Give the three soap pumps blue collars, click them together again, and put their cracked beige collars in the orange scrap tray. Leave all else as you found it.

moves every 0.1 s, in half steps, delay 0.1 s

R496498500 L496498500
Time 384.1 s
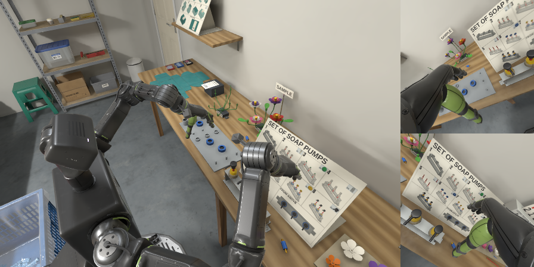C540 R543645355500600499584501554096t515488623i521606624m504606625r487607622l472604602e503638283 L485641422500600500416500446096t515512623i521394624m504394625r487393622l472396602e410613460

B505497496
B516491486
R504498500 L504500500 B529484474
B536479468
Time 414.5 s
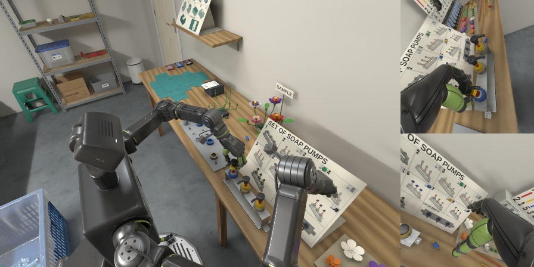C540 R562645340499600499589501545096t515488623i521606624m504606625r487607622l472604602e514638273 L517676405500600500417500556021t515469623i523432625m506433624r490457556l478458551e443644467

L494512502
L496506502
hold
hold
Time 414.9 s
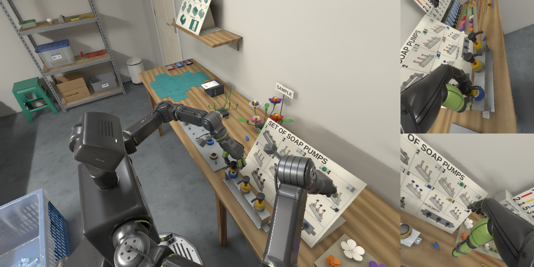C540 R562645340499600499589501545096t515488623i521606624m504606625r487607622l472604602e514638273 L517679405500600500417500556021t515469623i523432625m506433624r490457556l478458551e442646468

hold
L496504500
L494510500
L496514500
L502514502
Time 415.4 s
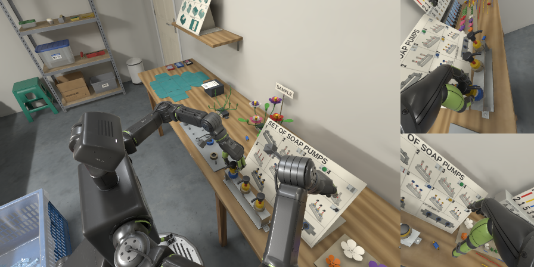C540 R562645340499600499589501545096t515488623i521606624m504606625r487607622l472604602e514638273 L517681404500600500417500556021t515469623i523432625m506433624r490457556l478458551e442647468

L502514500
L498518500
L496518502t502475491i498515496m500513495
L496518502t502473490m500514495
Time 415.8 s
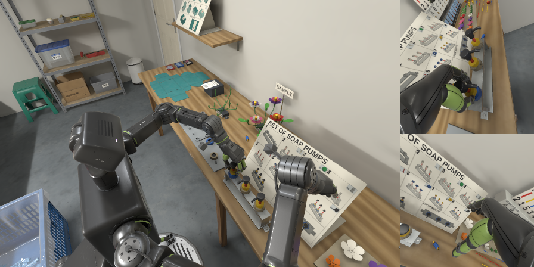C540 R562645340499600499589501545096t515488623i521606624m504606625r487607622l472604602e514638273 L517684404500600500417500556021t515469623i523432625m506434624r490457556l478458551e442648468

L496520502t503469487i498517495m500515494
Lt503466484i498519494m500517493
L496518504
hold
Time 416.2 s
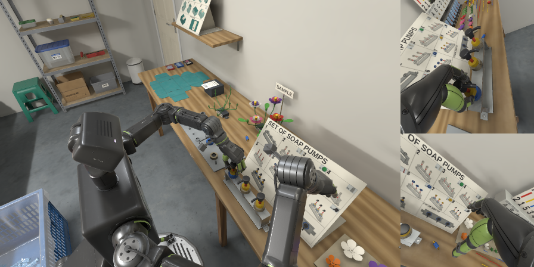C540 R562645340499600499589501545096t515488623i521606624m504606625r487607622l472604602e514638273 L517684404501600500417501556021t515469623i523433625m506434624r490457556l478458551e442649468

hold
L496510502
L496504502
L496498502
L496492502e502488498
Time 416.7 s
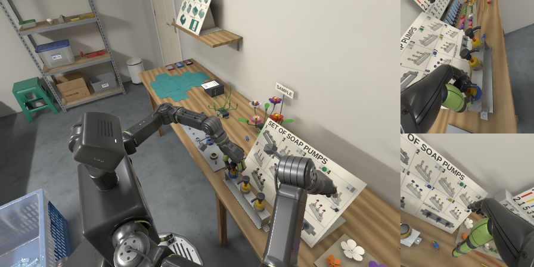C540 R562645340499600499589501545096t515488623i521606624m504606625r487607622l472604602e514638273 L517684404500600500417501555021t515469623i524432625m506434624r490457556l478458551e442649468

L496490502
L496490502
hold
hold
L496494502
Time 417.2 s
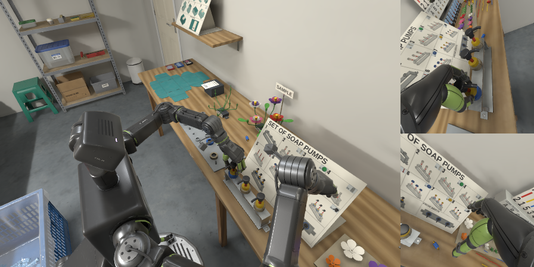C540 R562645340499600499589501545096t515488623i521606624m504606625r487607622l472604602e514638273 L517684404500600500417500555021t515468623i524432625m506433625r490457556l478458551e442648468

L496498502t503475490i498515495m500514494
Lt501491498i499505499m500505499
Lt500501500i500499500m500499500
Lt500503500i500497500m500497500
Lt500505500i500495500m500495500
Lt499511500i500492500m500492500r500502504l500502504
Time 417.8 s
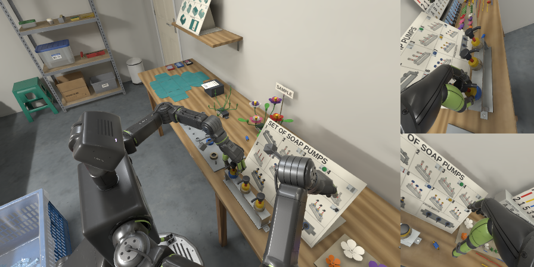C540 R562645340499600499589501545096t515488623i521606624m504606625r487607622l472604602e514638273 L517684405500600500417500555025t516470623i524429625m506431625r490457556l478458551e441648468

Lt499510501m500492500r500501503l500501503
Li500499500m500497500r500502507l501502506
Lt500502501m500501500r500501504l501501503
Li500503500r500500504l500500502
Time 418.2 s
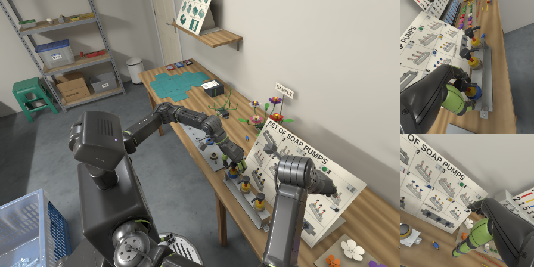C540 R562645340499600499589501545096t515488623i521606624m504606625r487607622l472604602e514638273 L517684405500600500417500556043t515481624i524422625m506423625r490458560l478460554e441648468

L498494500r500500502l500500502
L498480500r500500502l501501502
L498458500r500500502l501501503
L500430498r500500502
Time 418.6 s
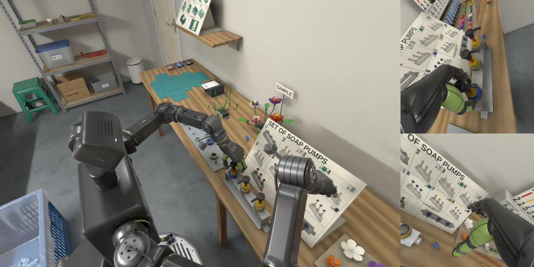C540 R562645340499600499589501545096t515488623i521606624m504606625r487607622l472604602e514638273 L517683404500600500417500556041t515481625i524425625m506425625r490459564l478460557e442647468

L503410488t500505500i500495500m500495500r500501501
L517418463r500501501
L530442438e548458449
L537480422e554470440
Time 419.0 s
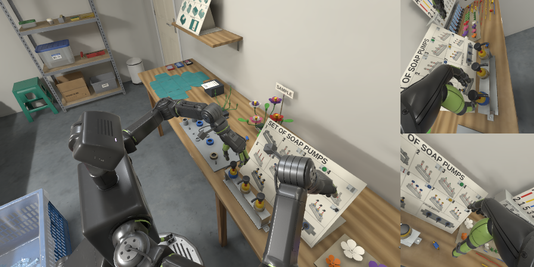C540 R562645340499600499589501545096t515488623i521606624m504606625r487607622l472604602e514638273 L519666401500600500417500556047t515484625i524422625m506422625r490459566l479461560e446639464

L537512422
L526536444
L514550469
L505556488
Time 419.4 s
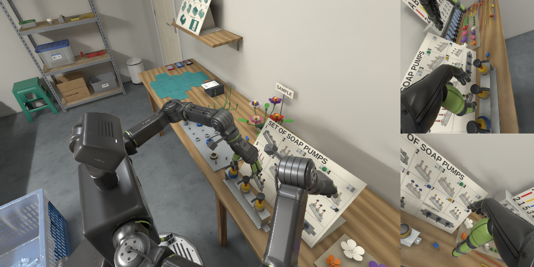C540 R562645340499600499589501545096t515488623i521606624m504606625r487607622l472604602e514638273 L527668385499600500417499556050t515486625i524420625m506420625r490460566l479461560e456636453

L498560496
L496560500
L498558500
L498548502
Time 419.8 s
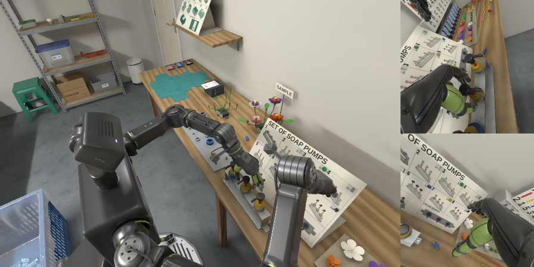C540 R562645340499600499589501545096t515488623i521606624m504606625r487607622l472604602e514638273 L528681384500600500417500556050t515486625i524420625m506420625r490460566l479461560e457644453

L498536502
L496522500e500504500
L498510500
hold
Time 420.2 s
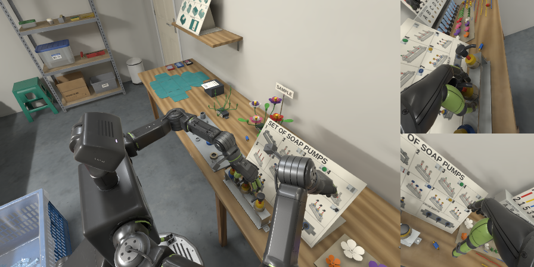C540 R562645340499600499589501545096t515488623i521606624m504606625r487607622l472604602e514638273 L528689384500600500417500556050t515486625i524420625m506420625r490460566l479461560e457648453

L498498502
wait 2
Lt500497500i500503500m500503500
Lt501492499r500500499
L498496500t500497500m500503500r500500501
Lt501491499i499504500m500503500r500500499l500499499
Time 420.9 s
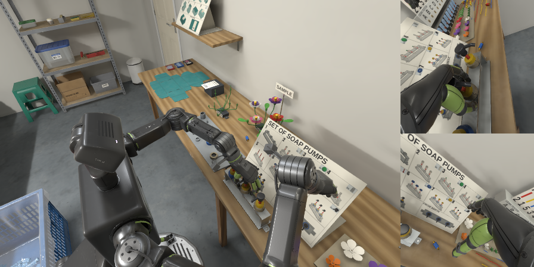C540 R562645340499600499589501545096t515488623i521606624m504606625r487607622l472604602e514639273 L528690384500600500417500556045t515483624i524422625m506422625r490460566l479461560e457648454

Lt500496500i500506500m500505500r500500501l500499500
Lt500490500i500512500m500512500
Lt500503500i500503500m500512500l500500501
Lt500493499i499503499m500502499r500500499
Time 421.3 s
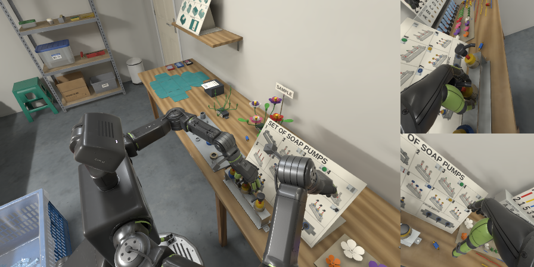C540 R562645340499600499589501545096t515488623i521606624m504606625r487607622l472604602e514639273 L528690384500600500417500556036t515479624i524427626m506427625r490460566l479460559e457648453

L498498502t502475493i498508497m500506496r500500497l500500498
Lt504461487i498515496m499511494l501500497
Lt503470491i499513497m499511496r500500497
Lt503470490i498516496m499514495r500500497l501499497
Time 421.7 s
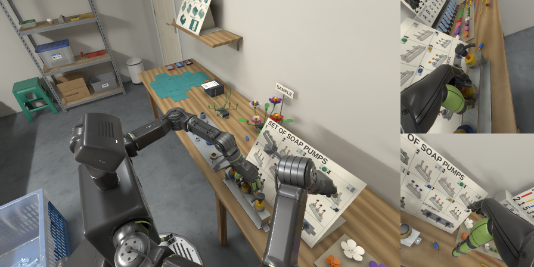C540 R562645340499600499589501545096t515488623i521606624m504606625r487607622l472604602e514639273 L528690384500600500417500556034t515478624i524428625m506428625r490460565l478461559e457647453

L498496500498500498500i498517496r500500497
L496492502495500492500t503469489m500515495r500500497l500500498
L496486502491500485500t503468489r500500497l500500498
L496476502493500487500t503466487i498519495m500516494l500500498
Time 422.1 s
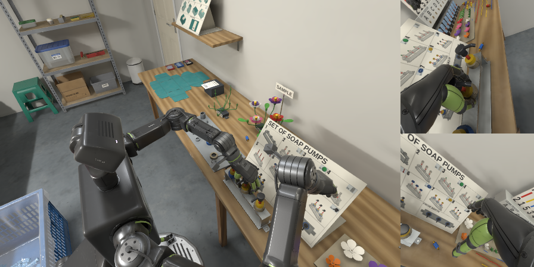C540 R562645340499600499589501545096t515488623i521606624m504606625r487607622l472604602e514639273 L528689384502600498417503556033t515477624i524428625m505428625r490460561l479460555e456648455

L498468502496498496500t503465487m500517494r500499497l500499498
L500466500505498508500t503468489i498517496m500515495l500499498
L502462498509500515500t503472491i498515496m500513495l500499498
L498456498507502511500t503475493i498513497m500511496r500499499
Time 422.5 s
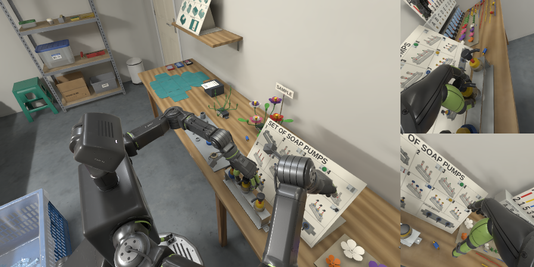C540 R562645340499600499589501545096t515488623i521606624m504606625r487607622l472604602e514639273 L528684384505600497416506555033t515477624i524428625m506428625r490459558l478459553e455646455

L496452502t502478494i498512497m500510497
L498440506t502479494m500509497r499499499
L499432514500498500500t502480494i499511497r499499499
L504434532500496500500t502480495i499511498
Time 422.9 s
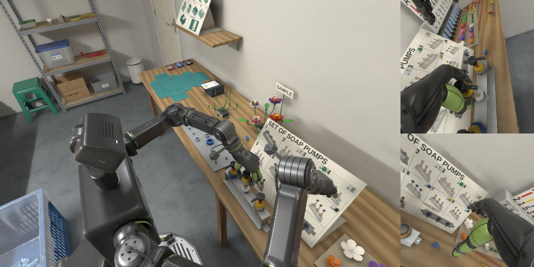C540 R562645340499600499589501545096t515488623i521606624m504606625r487607622l472604602e514639273 L528674384500600500417500555034t515477624i524428625m506428625r490458557l478459551e457640452

L508444555500492500500t502476493i499513497m500511496r500499499e485472513
L515460581500488500500t503472491i498515496m500513495e478482523
L517476601500488500500t503471490e474494528
L519484612500486500500t503471491
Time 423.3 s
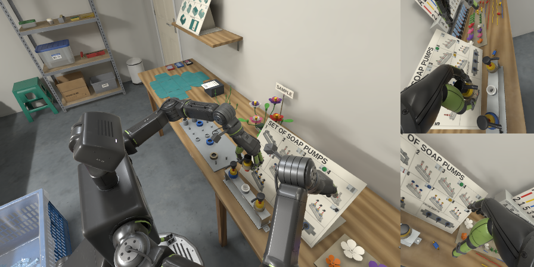C540 R562645340499600499589501545096t515488623i521606624m504606625r487607622l472604602e514638273 L529662392500600500415500552034t515477624i524428625m506428625r490457556l478458551e454634455

L519484610500486500500t503470490i498515496
L519484610500486500500
L519486610500486498500t503471491m500513496
L521486610502486498500
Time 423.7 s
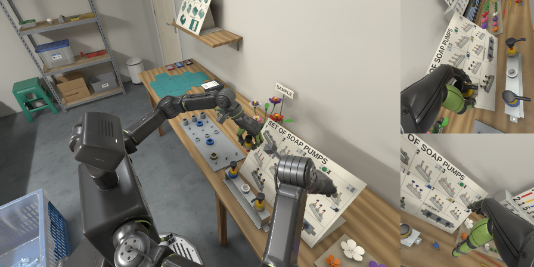C540 R562645340499600499589501545096t515488623i521606624m504606625r487607622l472604602e514638273 L535659419499600499409500542033t515477624i524428625m506428625r490457556l478459551e449635460

L519488610502486500500t503473491m500512496
L519492608500486500500t503474492i498514497e500492498
L519502608500486500500e504494494
L517528599502488498500i498513497m500511496
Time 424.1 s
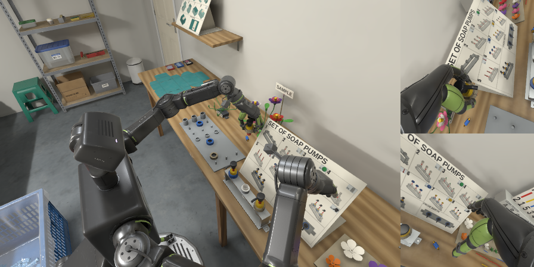C540 R562645340499600499589501545096t515488623i521606624m504606625r487607622l472604602e514638273 L539657440500600499406500533034t515477624i524428625m506428625r490457556l478459551e448635462

L514558583502490498500t503475493
L508584559502492500500
L504600532500494500500m500511497
L499606512
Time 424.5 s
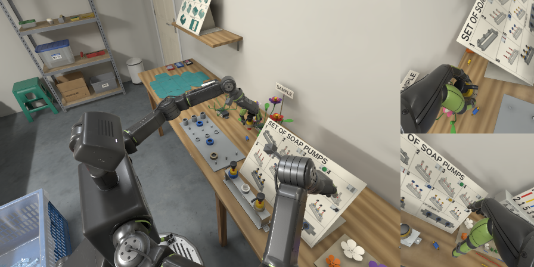C540 R562645340499600499589501545096t515488623i521606624m504606625r487607622l472604602e514638273 L543666459500600500403500525034t515477624i524428625m506428625r490457556l478459551e448640462

L498602504e487552513
L496576500e493534508
L496548498
L498522500
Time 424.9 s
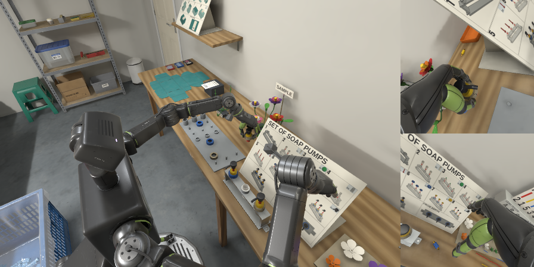C540 R562645340499600499589501545096t515488623i521606624m504606625r487607622l472604602e514638273 L543690462500600500403500524034t515477624i524428625m506428625r490457556l478459551e446650465

L498510500
hold
hold
hold
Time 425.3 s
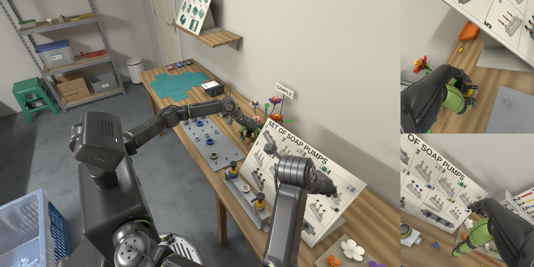C540 R562645340499600499589501545096t515488623i521606624m504606625r487607622l472604602e514638273 L543693462500600500403500524034t515477624i524428625m506428625r490457556l478459551e446652465

L496514500
L496530500
L496546502
L496548502
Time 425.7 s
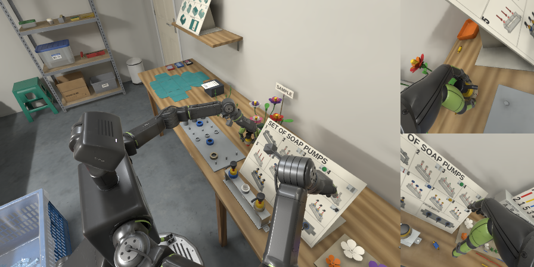C540 R562645340499600499589501545096t515488623i521606624m504606625r487607622l472604602e514638273 L543697462500600500403500524034t515477624i524428625m506428625r490457556l478459551e445654465

L496544500
L498530500
L498520500
L498516500
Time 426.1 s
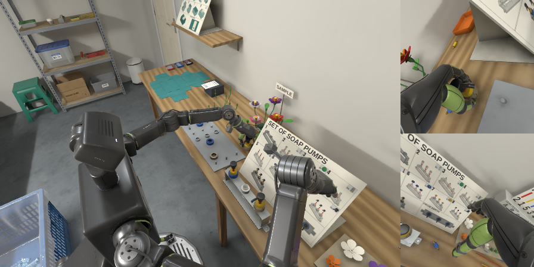C540 R562645340499600499589501545096t515488623i521606624m504606625r487607622l472604602e514638273 L543705462500600500403500524034t515477624i524428625m506428625r490457556l478459551e445659465

L498510500
L498502500
hold
hold
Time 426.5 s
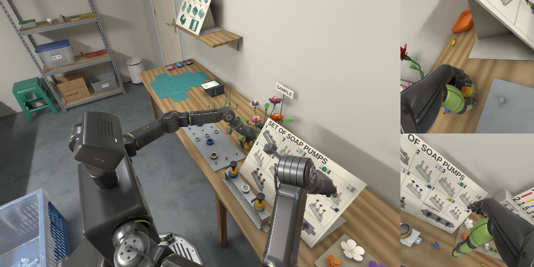C540 R562645340499600499589501545096t515488623i521606624m504606625r487607622l472604602e514638273 L543708462500600500403500524034t515477624i524428625m506428625r490457556l478459551e445660464

L498500500t501487497i499507499m500506498
L498498500t500499500i500500501m500501500
Lt500502500i500498500m500498500
L496494500t500504500i500496500m500496500
L496482500t500508500i500491500m500491500r500501502l500501502
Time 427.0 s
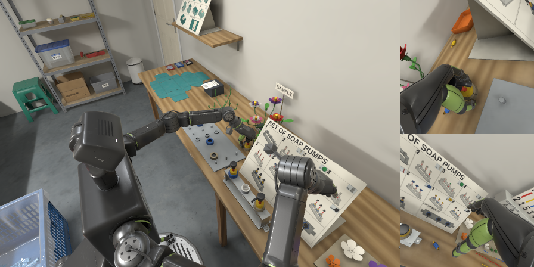C540 R562645340499600499589501545096t515488623i521606624m504606625r487607622l472604602e514638273 L543708462500600500403500524038t515480624i524426626m506427625r490457556l478459551e445660464

L498460500t500508500i500492500m500492500r500503503l501503503
L498432500t500505500i500497500m500496500r500502506l501502505e502462502
L496412500t500501500r500501504
L488402503500502500500m500501500r500500503l500500503
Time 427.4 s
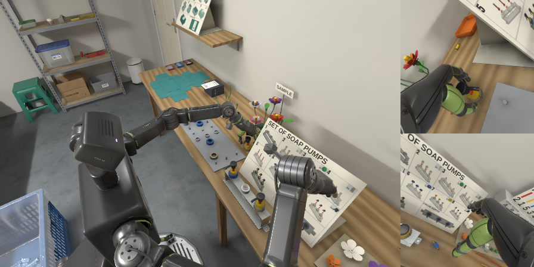C540 R562645340499600499589501545096t515488623i521606624m504606625r487607622l472604602e514638273 L543698462500600500403500523053t515487624i524419626m506419625r490460560l479461555e445656465

L474406506r500500502
L447432514500504500500r500500502l500500502
L422462523500508500500r500500502
L406490530500508500500r500500502l500500502
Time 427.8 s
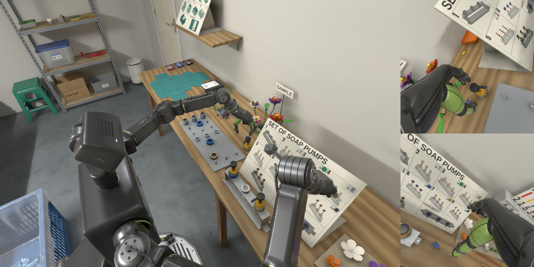C540 R562645340499600499589501545096t515488623i521606624m504606625r487607622l472604602e514638273 L535681464500600500403500526051t515486624i524420626m506420625r490460563l478461558e441648469

L400508529498508500500r500500502e411512548
L398516529498510502500r500500502e407512540
L400518527500510502500e408510532
L402522527500510500500
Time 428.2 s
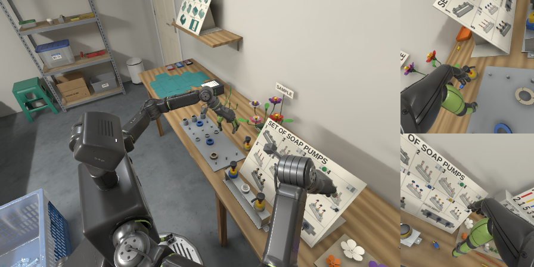C540 R562645340499600499589501545096t515488623i521606624m504606625r487607622l472604602e514638273 L514683470500600500405500532051t515486624i524420626m506420625r490460566l478461559e421650479

L406526526498508500500
L420546523498508502500
L439562516
L463556510500504502500
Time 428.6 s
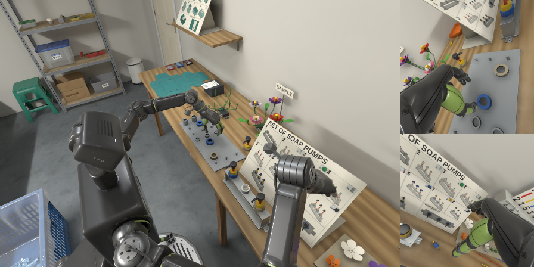C540 R562645340499600499589501545096t515488623i521606624m504606625r487607622l472604602e514638273 L497689475501600500407501537051t515486624i524420626m506420625r490460566l478461559e402653484

L486538503500502500500
L496520500
L498510500
hold
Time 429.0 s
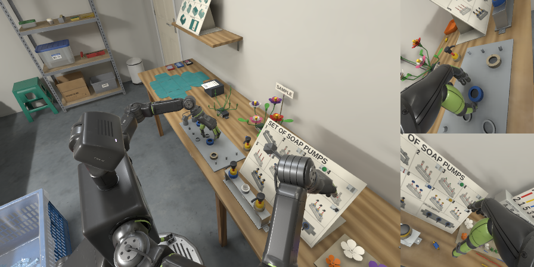C540 R562645340499600499589501545096t515488623i521606624m504606625r487607622l472604602e514638273 L493699477500600500408500539051t515486624i524420626m506420625r490460566l478461559e397656484

L498500498
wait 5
L500496498
hold
L500498498
hold
hold
L496506498
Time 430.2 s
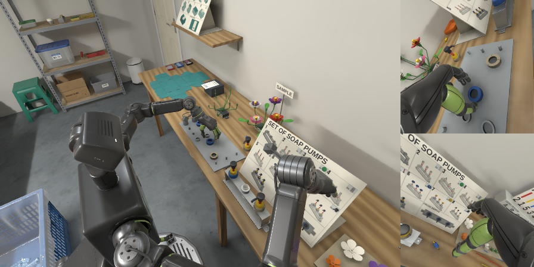C540 R562645340499600499589501545096t515488623i521606624m504606625r487607622l472604602e514638273 L493699476500600500408500539051t515486624i524420626m506420625r490460566l478461559e397656484

L496514498
L496518500
L498520500
L498518500
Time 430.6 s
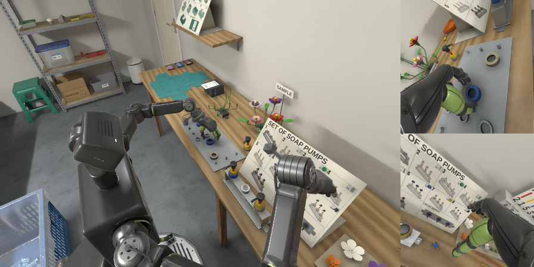C540 R562645340499600499589501545096t515488623i521606624m504606625r487607622l472604602e514638273 L493702476500600500408500539051t515486624i524420626m506420625r490460566l478461559e397657484

L500516498
L500510498
L498504500
L498500500
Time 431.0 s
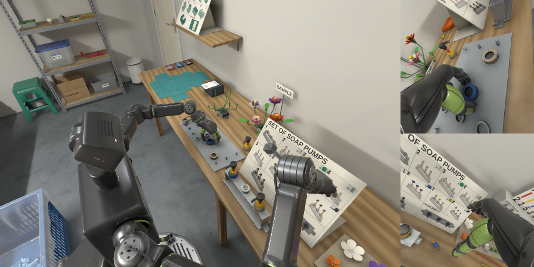C540 R562645340499600499589501545096t515488623i521606624m504606625r487607622l472604602e514638273 L493706476500600500408500539051t515486624i524420626m506420625r490460566l478461559e397659483

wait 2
Lt500497500i500502500m500502500l501500500
Lt500489499i499506499m500505499r500500498l501500499
L498496500t500496500i500503500m500502500r499500500l501500500
Lt501488498i499507499m500506499r500500498l500500499
